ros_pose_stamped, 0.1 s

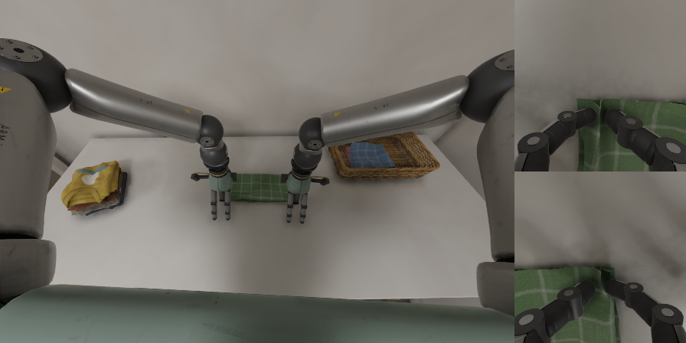R 477 -115 20, 1 1 -100, -100 -1 -1, 9, tips 0 -14 144, 23 96 134, 0 12 146, -23 95 135. L 478 139 19, 2 0 -100, 100 0 2, 8, tips 0 14 144, 23 -98 133, 0 -11 146, -23 -95 135. Base. Camera 130 3 613, 61 3 -79, 4 -100 0
right_pose: {position: {x: 0.4773, y: -0.1153, z: 0.0196}, orientation: {x: -0.710, y: 0.704, z: -0.001, w: 0.008}}
right_gripper: {position: 0.0086}
right_thumb: {thumb_x: 0.0000, thumb_y: -0.0142, thumb_z: 0.1439}
right_index: {index_x: 0.0230, index_y: 0.0962, index_z: 0.1344}
right_middle: {middle_x: 0.0000, middle_y: 0.0121, middle_z: 0.1458}
right_ring: {ring_x: -0.0230, ring_y: 0.0949, ring_z: 0.1353}
left_pose: {position: {x: 0.4775, y: 0.1393, z: 0.0185}, orientation: {x: 0.708, y: 0.706, z: 0.009, w: 0.006}}
left_gripper: {position: 0.0077}
left_thumb: {thumb_x: 0.0000, thumb_y: 0.0139, thumb_z: 0.1441}
left_index: {index_x: 0.0230, index_y: -0.0975, index_z: 0.1334}
left_middle: {middle_x: 0.0000, middle_y: -0.0115, middle_z: 0.1456}
left_ring: {ring_x: -0.0230, ring_y: -0.0953, ring_z: 0.1351}
base: {forward: 0.0000, left: 0.0000, turn_left: 0.000}

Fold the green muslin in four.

right_pose: {position: {x: 0.4757, y: -0.1154, z: 0.0191}, orientation: {x: -0.710, y: 0.704, z: -0.001, w: 0.008}}
right_gripper: {position: 0.0175}
right_thumb: {thumb_x: 0.0000, thumb_y: -0.0172, thumb_z: 0.1450}
right_index: {index_x: 0.0230, index_y: 0.1028, index_z: 0.1297}
right_middle: {middle_x: 0.0000, middle_y: 0.0161, middle_z: 0.1468}
right_ring: {ring_x: -0.0230, ring_y: 0.1029, ring_z: 0.1293}
left_pose: {position: {x: 0.4755, y: 0.1392, z: 0.0187}, orientation: {x: 0.708, y: 0.706, z: 0.009, w: 0.006}}
left_gripper: {position: 0.0159}
left_thumb: {thumb_x: 0.0000, thumb_y: 0.0169, thumb_z: 0.1451}
left_index: {index_x: 0.0230, index_y: -0.1017, index_z: 0.1299}
left_middle: {middle_x: 0.0000, middle_y: -0.0155, middle_z: 0.1466}
left_ring: {ring_x: -0.0230, ring_y: -0.1023, ring_z: 0.1295}
base: {forward: 0.0000, left: -0.0001, turn_left: 0.000}
